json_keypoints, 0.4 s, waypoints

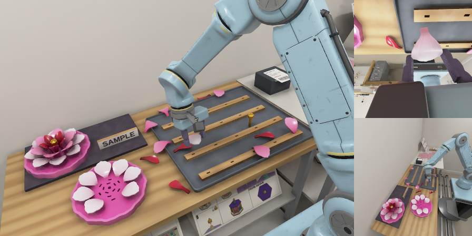R 477 138 116, -22 0 -97, 19 -98 -4, 52. Base. Camera -27 386 615, 74 -32 -59, -45 -89 -8
{"arm": {"points": [503.6, 137.6, 233.1, 469.9, 173.0, 117.7, 483.7, 102.3, 114.5]}, "base": [0.0, 0.0, 0.000]}

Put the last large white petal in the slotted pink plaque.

{"arm": {"points": [490.4, 282.7, 220.6, 453.0, 314.5, 106.5, 460.9, 251.2, 104.2]}, "base": [0.0, -0.2, 0.000]}
